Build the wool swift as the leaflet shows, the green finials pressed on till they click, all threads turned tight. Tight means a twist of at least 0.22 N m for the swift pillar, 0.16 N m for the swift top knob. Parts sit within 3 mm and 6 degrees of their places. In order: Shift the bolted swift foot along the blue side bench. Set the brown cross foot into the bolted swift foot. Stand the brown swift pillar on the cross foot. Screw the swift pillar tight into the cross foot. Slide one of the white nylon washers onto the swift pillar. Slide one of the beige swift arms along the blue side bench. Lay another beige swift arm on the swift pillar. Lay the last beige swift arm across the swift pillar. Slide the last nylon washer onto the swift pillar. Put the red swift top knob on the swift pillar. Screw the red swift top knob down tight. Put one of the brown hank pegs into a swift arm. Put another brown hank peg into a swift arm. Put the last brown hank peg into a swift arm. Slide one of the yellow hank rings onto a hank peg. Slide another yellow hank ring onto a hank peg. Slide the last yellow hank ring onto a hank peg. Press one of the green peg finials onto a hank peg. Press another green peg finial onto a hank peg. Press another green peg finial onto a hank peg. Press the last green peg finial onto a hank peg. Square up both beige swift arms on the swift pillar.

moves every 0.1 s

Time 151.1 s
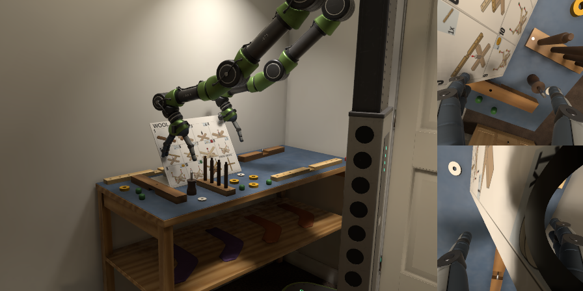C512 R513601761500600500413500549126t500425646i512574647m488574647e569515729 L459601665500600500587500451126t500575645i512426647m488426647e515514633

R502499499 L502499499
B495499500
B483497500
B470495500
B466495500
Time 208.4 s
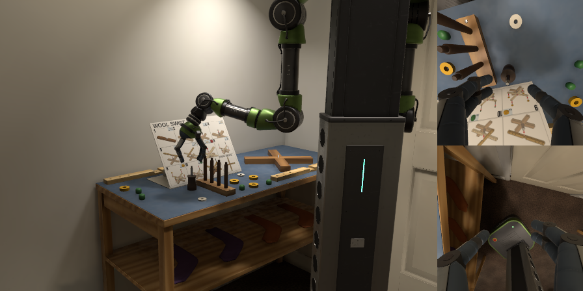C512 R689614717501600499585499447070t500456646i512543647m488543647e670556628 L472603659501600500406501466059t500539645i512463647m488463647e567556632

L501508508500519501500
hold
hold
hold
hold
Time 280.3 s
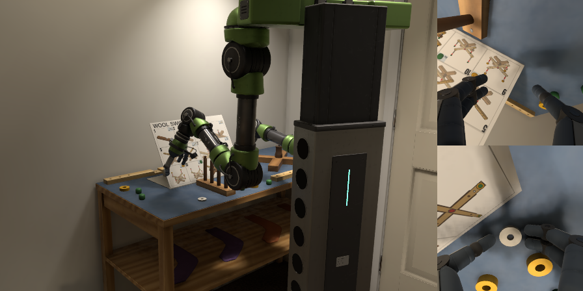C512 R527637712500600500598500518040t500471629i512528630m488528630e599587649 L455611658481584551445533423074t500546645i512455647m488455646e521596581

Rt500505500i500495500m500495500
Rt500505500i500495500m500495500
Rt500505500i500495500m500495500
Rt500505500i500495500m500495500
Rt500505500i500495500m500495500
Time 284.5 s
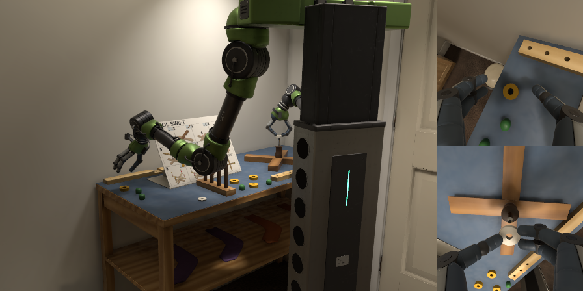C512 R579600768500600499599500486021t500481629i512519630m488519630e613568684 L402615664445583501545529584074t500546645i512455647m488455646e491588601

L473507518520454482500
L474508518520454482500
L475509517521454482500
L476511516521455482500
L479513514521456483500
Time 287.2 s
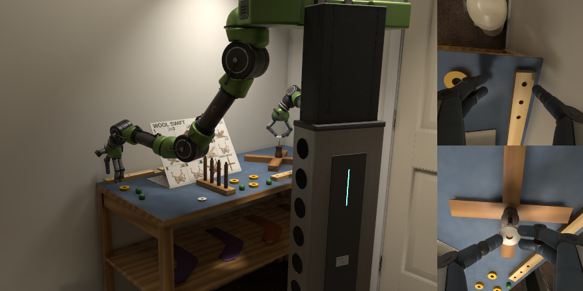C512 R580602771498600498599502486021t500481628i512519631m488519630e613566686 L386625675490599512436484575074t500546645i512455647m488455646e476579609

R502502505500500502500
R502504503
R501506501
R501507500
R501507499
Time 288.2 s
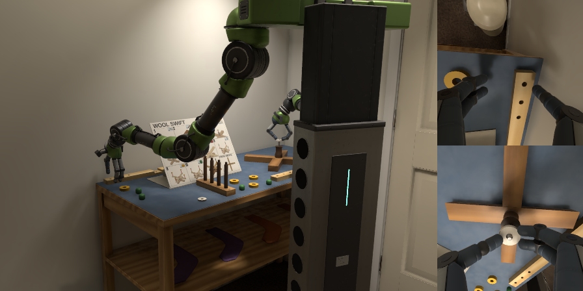C512 R580606772496600498599504486021t500481628i512519631m488519630e614566686 L386625675490599512436484575074t500546645i512455647m488455646e476579609

R501507499
R501507499
R501507499
R501507499
R501507499
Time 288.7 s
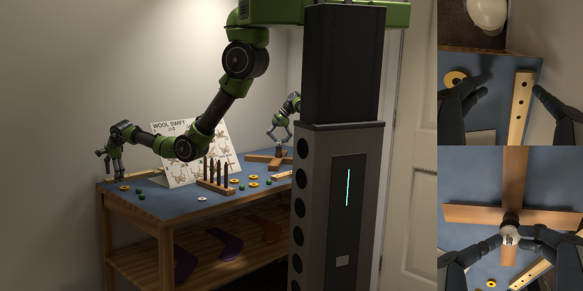C512 R580610772496600498599504486021t500481628i512519631m488519630e614566686 L386625675490599512436484575074t500546645i512455647m488455646e476579609

R501507499t500506496i500497500
R501507499
R501507499
R501507499
R501507499
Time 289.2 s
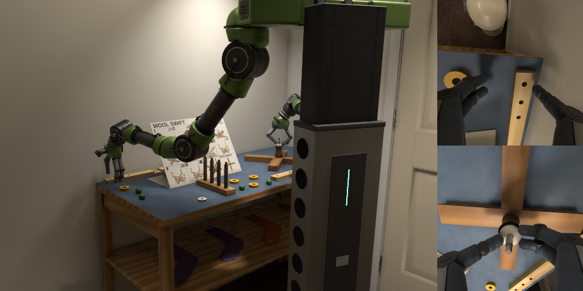C512 R580613772496600498599504486021t500482627i512520632m488520631e614567686 L386625675490599512436484575074t500546645i512455647m488455646e476579609

R501507499
R501507499
R501507499
R501499499
hold
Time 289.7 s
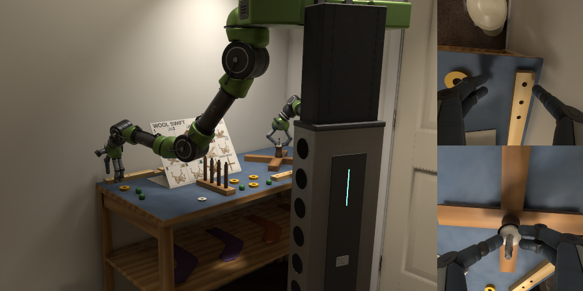C512 R580614772496600499599504486021t500482627i512520632m488520631e614567686 L386625675490599512436484575074t500546645i512455647m488455646e476579609

hold
hold
hold
hold
R501499499500499500500t500504498i500496498
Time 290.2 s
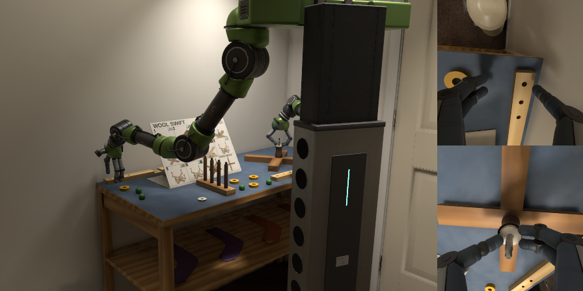C512 R580614772496600498599504486021t500482627i512520632m488520631e614567686 L386625675490599512436484575074t500546645i512455647m488455646e476579609

R501499499500498500500t500502499i500498499m500498499
R501499499500499500500t500499500i500501500m500501500
R501497499500501500500t500498500i500502500m500502500
R502485499t500497500i500504500m500504500
R502472499t500494501i500507500m500506500
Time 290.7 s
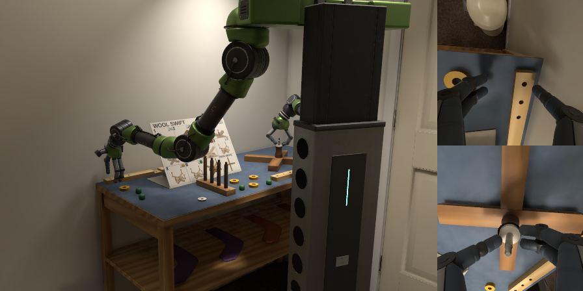C512 R581612772496600498599504486026t500479627i512522632m488522631e614567686 L386625675490599512436484575074t500546645i512455647m488455646e476579609

R502463500t500491501i500509499m500509500
R502463500t500491502m500507500
R502473499i500504499
R502484499
hold
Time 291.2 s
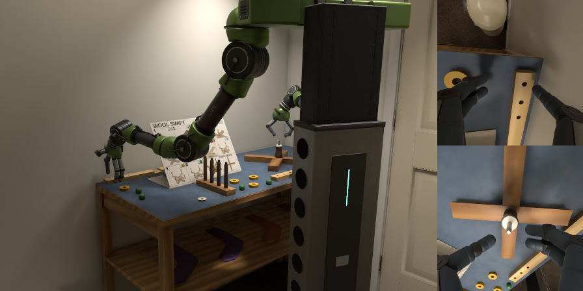C512 R581601772496600498599504486043t500470629i512530631m488530631e614565687 L386625675490599512436484575074t500546645i512455647m488455646e476579609

hold
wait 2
Rt500499501
Rt500493506i500505505m500505505
Rt500480515i500518514m500519514
Rt500466516i500534516m500534516
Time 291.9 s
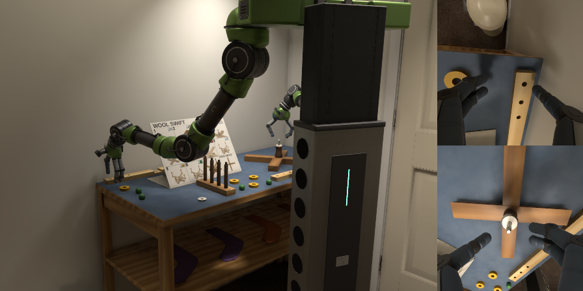C512 R581601772496600498599503486069t500456640i512542641m488542641e614565687 L386625675490599512436484575074t500546645i512455647m488455646e476579609

Rt500466510i500536510m500537510
Rt500479503
Rt500488499i500511499m500511499
hold
hold
Ri500501500 Lt500511500i500509500m500509500
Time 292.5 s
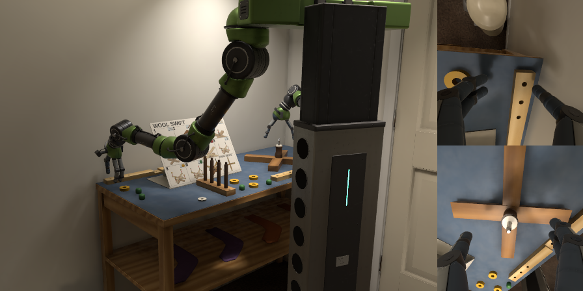C512 R581601772496600498599503486126t500426646i512573647m488574647e614565687 L386625675490599512436484575074t500546645i512455647m488455646e476579609

Lt500514500i500517501m500517501
Lt500512500i500514502m500513502
Li500513502m500513502
Li500514501m500514501
Li500516500m500515500
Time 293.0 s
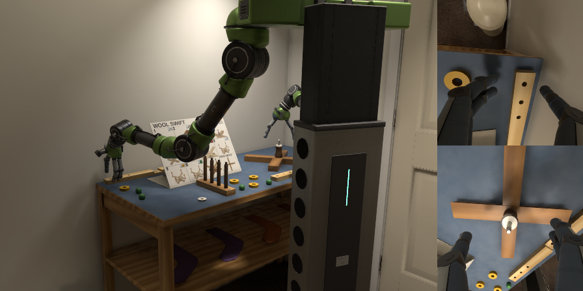C512 R581601772496600498599503486126t500425645i512574647m488574647e614565687 L386625675490599512436484575069t500560645i512473649m488473649e476579609

Li500517498m500516498
Li500513498m500513498
hold
Li500504499m500505499
hold
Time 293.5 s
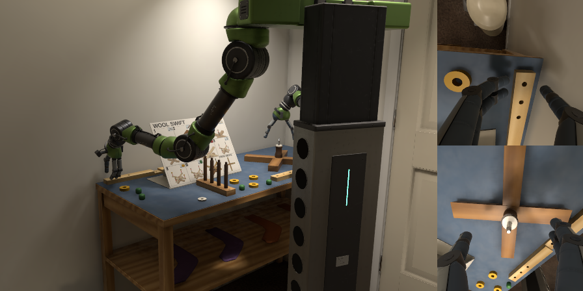C512 R581601772496600498599503486126t500425645i512574647m488574647e614565687 L386625675490599512436484575052t500560645i512491647m488491647e476579609

hold
L500509502
L498518505
L498522505
L498519504
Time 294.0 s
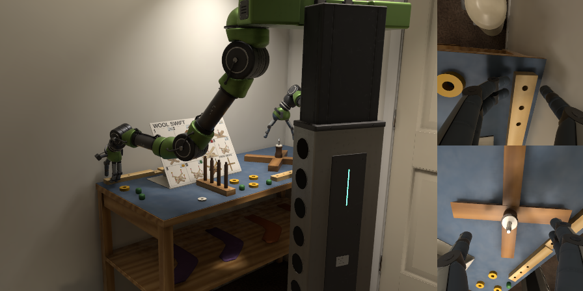C512 R581601772496600498599503486126t500425645i512574647m488574647e614565687 L385630677490599512436485575051t500560645i512491647m488492646e475578610

L500513502
hold
hold
hold
Li500501500
Lm500500501
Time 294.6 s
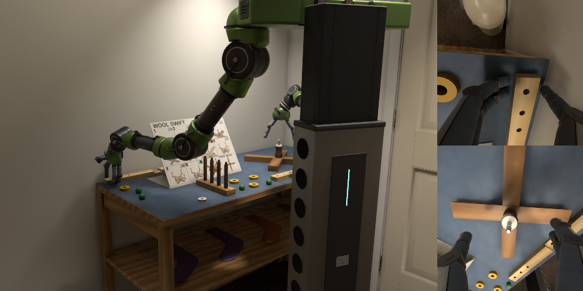C512 R581601772496600498599504486126t500425645i512574647m488574647e614565687 L385633677490599512436484575050t500560645i512493646m488493646e475578610

Li500500501
Lm500499501
Li500498502m500498502
hold
Lt500489500i500499500m500499500
Lt500472500i500501498m500501498
Li500512493m500512493
Lt500472498
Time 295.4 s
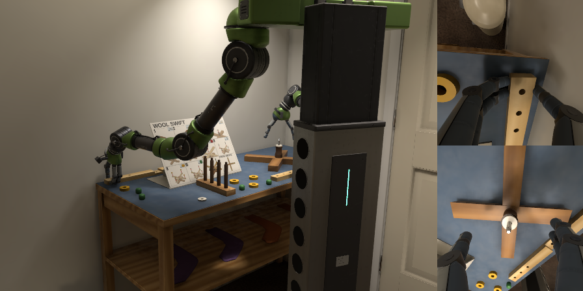C512 R581601773496600498599503486126t500425645i512574647m488574647e614565687 L385633677490599512436484575036t500545646i512493646m488493646e475578610

L501500499t500467494
Lt500466493m500511494
Lt500468493i500513494m500512494
Li500516493m500515493
Lt500472494i500518492m500517492
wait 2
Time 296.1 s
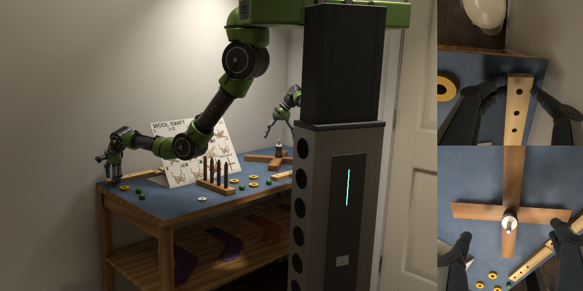C512 R581601772496600498599504486126t500425645i512574647m488574647e614565687 L385632677489599512436484575034t500540646i512489647m488489646e474578610

R500499499 L494501490
L486501482
L479501474
L475501470
L473501469
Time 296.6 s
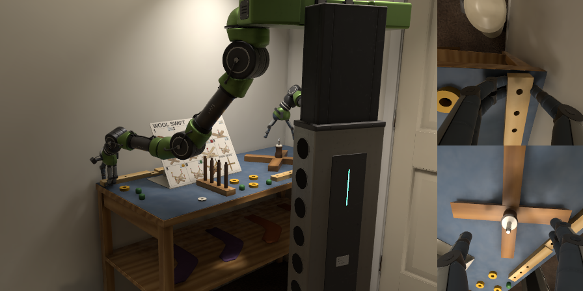C512 R581601773496600498599504486126t500425645i512574647m488574647e614565687 L380632672490599512436484575034t500540646i512489647m488489646e472576609

L472501468
L472501468
L473501468
L473501468
L473501468
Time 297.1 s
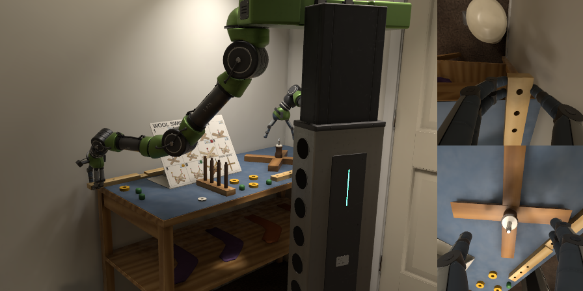C512 R581601772496600498599504486126t500425645i512574647m488574647e614565687 L369633661490599512436484575034t500540646i512489647m488489646e465572605

L473500468
L474500468
L476500471
L480500475
L487500483
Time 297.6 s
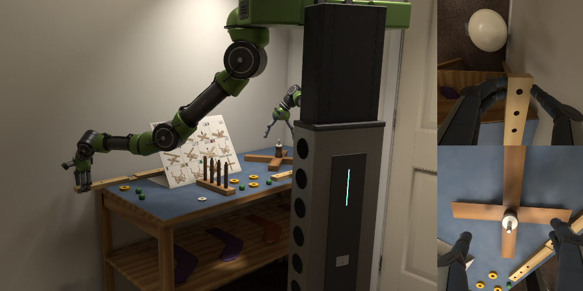C512 R581601772496600498599504486126t500425645i512574647m488574647e614565687 L359633650490599512436484575034t500540646i512489647m488489646e457567602

L493500490
hold
hold
hold
R509505485500506500500t500504500i500496500m500496500 Lt500479496i500514494m500513494
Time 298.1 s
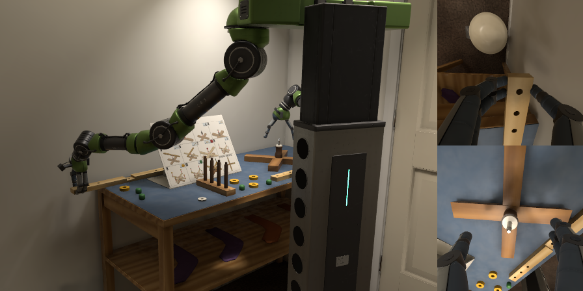C512 R581601772496600498599504486126t500425646i512574647m488574647e614565687 L357633648490599512436485575034t500540646i512489647m488489646e455565601

R516510469500512500500t500512500i500488500m500488500 Lt500493499i500505498m500505498
R525517453499518499500t500512500i500488500m500488500 Lt500501500i500499500m500499500
R530520443500522499500t500511500i500489500m500489500 L501497497t500502500i500498500m500498500
R533523438500524498500t500511500i500489500m500489500 L502485496t500503500i500497500m500497500
R534524436500526498500t500511500i500489500m500489500 L506471497t500503500i500496500m500496500
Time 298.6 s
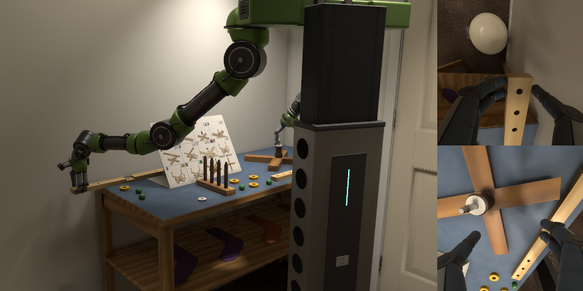C512 R589607756497600499593503465100t500441646i512558647m488558647e618581670 L357632648490599512436485575040t500544646i512486647m488487647e456566601

R534525436500526498500t500511500i500489500m500489500 L516461504499500499500t500512500i500480500m500480500
R533527437499526499500t500511500i500489500m500489500 L528459513498500498500t500518500i500468500m500468500
R531530442500525499500t500501500i500499500m500499500 L540467524498501497500t500515500i500470500m500470500
R527532449500524499500t500504500i500497500m500497500 L548476532497501497500t500506499i500481499
R520532461500521498500t500504500i500496500m500496500 L552485536497501497500t500498499
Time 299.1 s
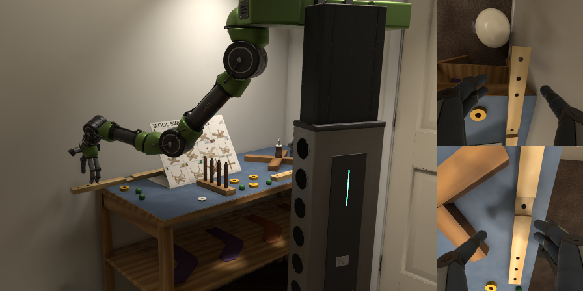C512 R602619731499600500574501433077t500453646i512547647m488546647e623593641 L370619654492599509436488576090t500560645i512453647m488454647e464573602

R514529473500518498500t500503500i500497500m500497500 L553490538497500497500t500494500
R508520485t500502500 L552493537498500497500t500494500
Rt500502500i500499500m500499500 L550495536498500497500t500493500
R503504497500502500500t500505499i500496499m500496499 L543496531t500493500
Rt500501500i500499500m500499500 L535497524499500498500
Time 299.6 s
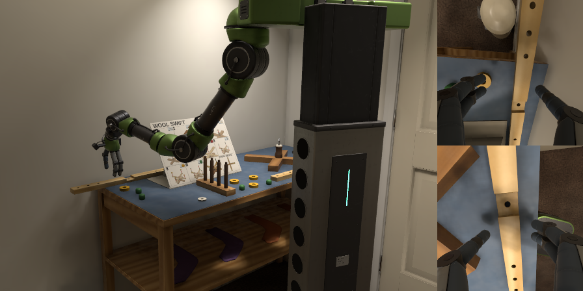C512 R604626726500600500565500424067t500458646i512542647m488542647e624595630 L388616668495600507436492577082t500551645i512452647m488452647e474579607

Rt500504500i500496500m500496500 L522497515
Rt500499500i500500501m500501500 Lt500499500
Ri500500499m500501500 L505498503
Rt500498500i500501500m500501500
hold
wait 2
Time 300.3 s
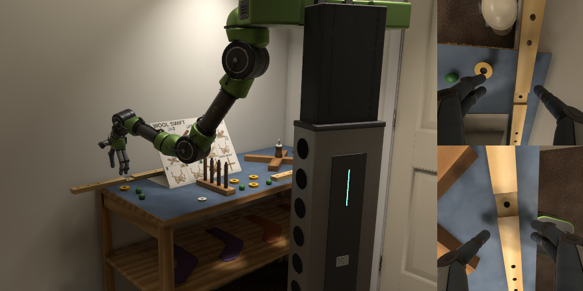C512 R604626726500600500565500424068t500457646i512542647m488542647e624595630 L393616671497600506436493577080t500549645i512452647m488452647e477580608

R500509500t500505500i500495500m500495500
R499517500
R499521500t500505500i500495500m500495500
R499518499t500505500i500495500m500495500
R500511499t500505500i500495500m500495500
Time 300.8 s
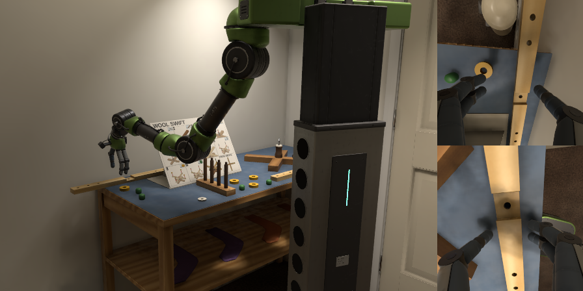C512 R604630726500600500565500424058t500462646i512537647m488537647e624595629 L393616671497600506436493577080t500549645i512452647m488452647e477580608

Rt500505500i500495500m500495500
Rt500505500i500495500m500495500
Rt500505500i500495500m500495500
R501500500t500506500i500495500m500495500
Rt500506500i500494500m500495500
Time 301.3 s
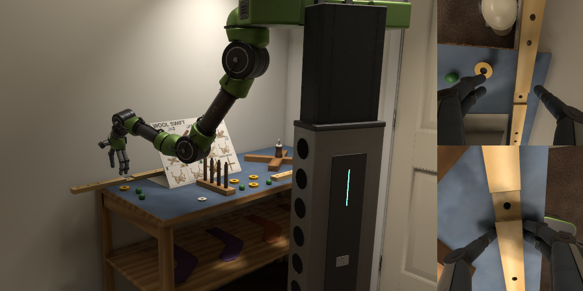C512 R604632726500600500565500424044t500470646i512530647m488530647e624595629 L393616671497600506436493577080t500549645i512452647m488452647e477580608

Rt500506500i500494500m500495500
Rt500501500i500494500m500494500
Rt500507498i500495499m500495499
Rt500520492i500485495m500485495
Rt500533485i500476491m500477491
Rt500535483i500473490m500474490
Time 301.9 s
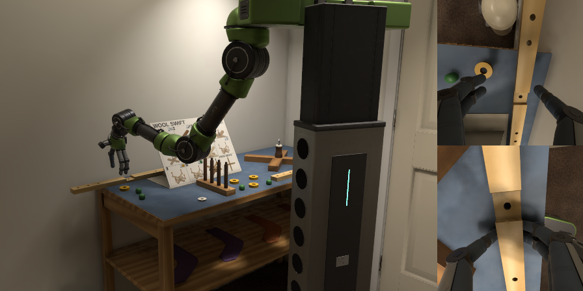C512 R604633726500600500565500424034t500474645i512526647m488526647e624595629 L393616671497600506436493577080t500549645i512452647m488452647e477580608

R501498499i500472489m500473490 L502501501499500500500t500498500i500503500m500502500
R501491499502500498500 L506509508498499499500t500494500i500504500m500504500
R501483499503500497500 L510519516497498498500t500498500i500502500m500502500
R500474500505499495500 L510525521496498498500t500492500i500506500m500506500
R499466502505498494500 L507526520495498498500t500501500i500501500m500499500
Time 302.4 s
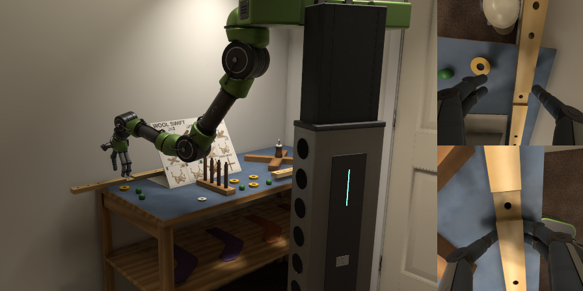C512 R604629726503600502565500424033t500475644i512526647m488526646e624596628 L395621675498600503435496576073t500545645i512455647m488455647e477579610

R495458508504494495500 L504519514i500499500m500499500
R491451516503490496500 L502510507498499499500
R485450525502486498500
R482451532501484499500 L501501500
R479454537500483500500
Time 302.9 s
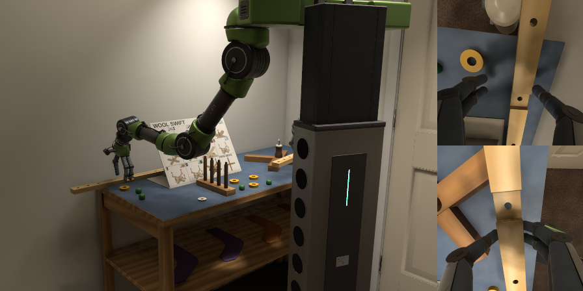C512 R600612733507600507574500433033t500475644i512526647m488526646e622593640 L395626678500600500434500575074t500546645i512455647m488455647e476578613

R477457540500482500500
R475460543500482501500
R475463544500481501500
R475468543500481501500
R477475541501480501500
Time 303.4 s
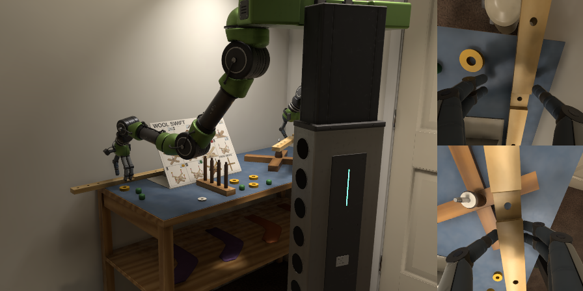C512 R590597750504600507588500453033t500475644i512526647m488526646e617584663 L395626678500600500434500575075t500546645i512455647m488455647e477578613

R481487533501482500500
R486496524501485500500
R492501513500490500500
hold
hold
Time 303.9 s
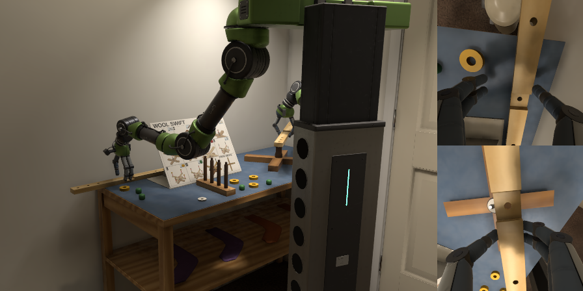C512 R585595760503600508596499470033t500475644i512526647m488526646e615577673 L395626678500600500434500575075t500546645i512455647m488455647e477578613

Rt500532485m500472489
R501499499501500501500
hold
hold
hold
